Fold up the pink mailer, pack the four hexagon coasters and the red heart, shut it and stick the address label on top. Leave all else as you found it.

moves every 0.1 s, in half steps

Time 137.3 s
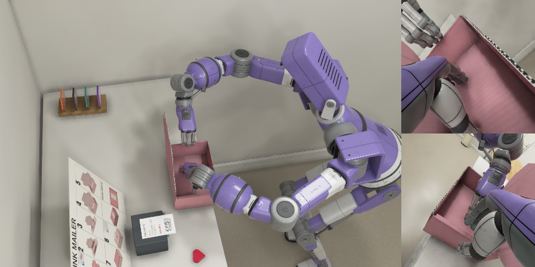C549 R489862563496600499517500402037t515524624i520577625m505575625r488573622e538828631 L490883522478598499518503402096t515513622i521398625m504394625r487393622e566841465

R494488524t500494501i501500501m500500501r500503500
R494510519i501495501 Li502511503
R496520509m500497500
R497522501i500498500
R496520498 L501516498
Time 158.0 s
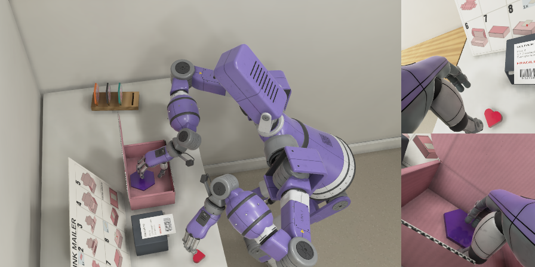C549 R454879530477597496405477481051t515513624i521579625m504580625r488579621e482827612 L498853450501600501568498574062t515491624i521415625m504415625r487414622e569824419

R496418505504500486500e508448512
R490402513503500488500t500501500e515440522
R484402528501500492500t500502500e520444528
R483418549501500494500
R486436568501502498500
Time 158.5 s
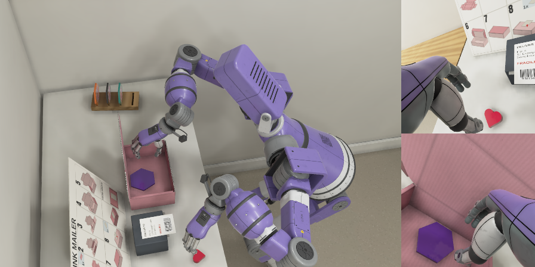C549 R451855539485599497403485481051t515514624i521579625m504580625r488579621e486814619 L498853450501600501568498574062t515491624i521415625m504415625r487414622e569825419

R487458586500504500500
R489476596499504502500
R491482601498504504500e550512585
R492486599499506502500e555512580
R492486599501506503500e559512576
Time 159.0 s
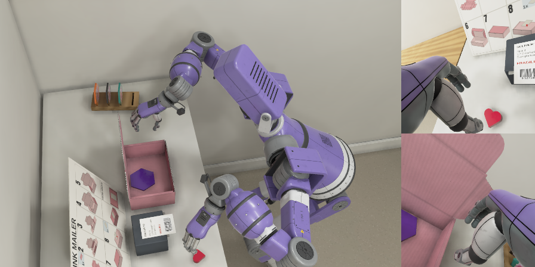C549 R448849565483598497403483486051t515514624i521579625m504580625r488579621e499815641 L498853450501600502568498574062t515491624i521415625m504415625r487414622e569825419

R492484599500504504500
R492484599498504504500
R489486600499506502500
R481490599500506500500
R470494594501504498500
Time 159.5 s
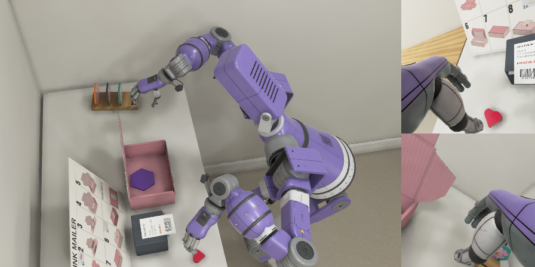C549 R445845592481598497402480490051t515514624i521579625m504580625r488579621e516822657 L498853450501600502568498574062t515491624i521415625m504415625r487414622e569824419

R453504589502504496500
R439508580502504494500
R435512574501504492500e499496497
R434512576501504492500
R433512578502504494500
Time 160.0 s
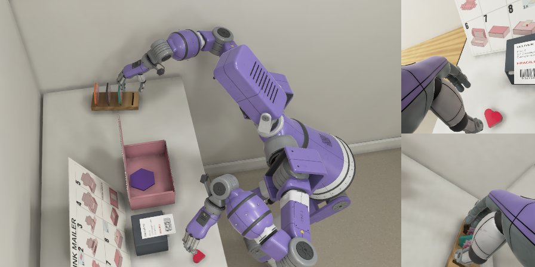C549 R429847615487599498401487493051t515514624i521579625m504580625r488579621e519823659 L498853450501600501568498574062t515491624i521415625m504415625r487414622e569825419

R432514577502504494500
R432514575501506492500
R440512568501504492500
R463508541
R487502514502502501500
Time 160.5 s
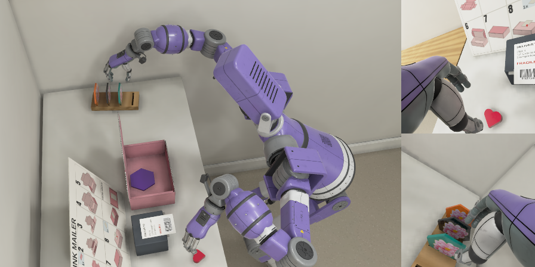C549 R415850631494600499400494496051t515514624i521579625m504580625r488579621e511823655 L498853450501600501568498574062t515491624i521415625m504415625r487414622e569825419

hold
hold
R496524498t500503500i500497500m500497500r499497500
R492548499t500508500i500492500m500491500r499495500
R494554499t500504500i500498500m500499500r500495500
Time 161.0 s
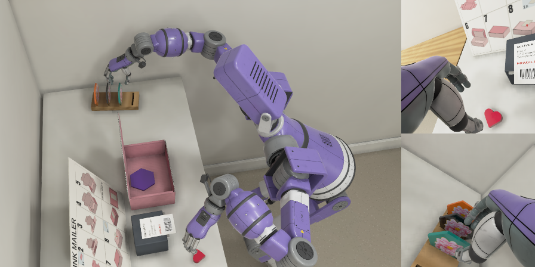C549 R414857631493600500400493496041t515518624i521575625m504575626r487576621e511825655 L498853450501600501568498574062t515491624i521415625m504415625r487414622e569825419

R498544499t501515498i500493499m500496499r500495500
R501542498t500502500i500497500m500496500
R501538498t500503500i500496500m500495500r500496500
R500524500t500497501i500500501m500499501
Rt501512498i500494499m500498499
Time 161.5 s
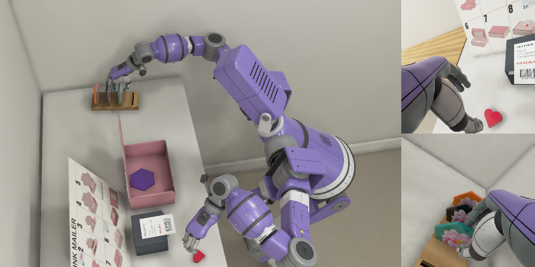C549 R414866631493600500400493496033t515523624i521571625m504571626r487570621e512828656 L498853450501600501568498574062t515491624i521415625m504415625r487414622e569825419

Rt500501500i500499500m500498500
R500500500t500506499i500496499m500496499
Rt499494501i500502501m500499500
Rt499500501i500499501m500498500r500498500
Rt500502501i500497501m500496501r500495500
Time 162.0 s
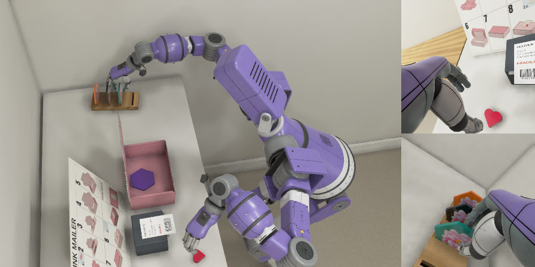C549 R414866631493600500400493496027t515527624i521568626m504568625r488569621e512828656 L498853450501600501568498574062t515491624i521415625m504415625r487414622e569825419

Rt500504500i500495500m500496500
Rt500505500i500493500m500495500r500495500
Rt500505500i500493500m500494500r500495500
Ri500494500r500495500
Rt500504500i500493500m500495500r500495500
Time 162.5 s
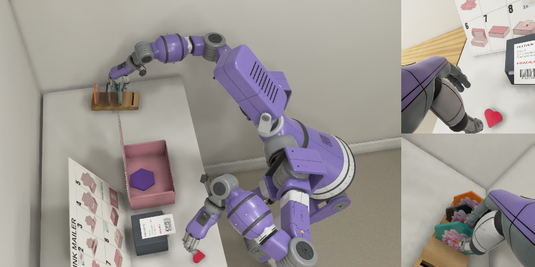C549 R414866631493600500400493496011t515534625i521559626m504560626r487561622e512828656 L498853450501600501568498574062t515491624i521415625m504415625r487414622e569825419

Rt500505500i500493500m500494500r500495500
Rt500505500i500493500m500494500r500495500
Rt500505500m500494500r500495500
Rt500502499m500499499r500494500
Rt501515495i499489496m500497498r500492500
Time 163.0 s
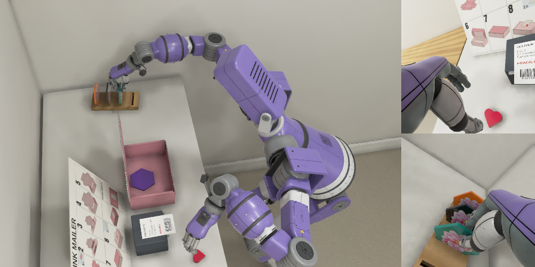C549 R414865631493600500400493496004t515535625i521554627m504555626r487554622e512828656 L498853450501600501568498574062t515491624i521415625m504415625r487414622e569825419

Rt503528487i499483492m501494496r501492498
Rt505537481i498479489m501491495r501494498
R500498500r501493497e501492503
R500484500i495481490r501494497
R500468500t504535482i496480490
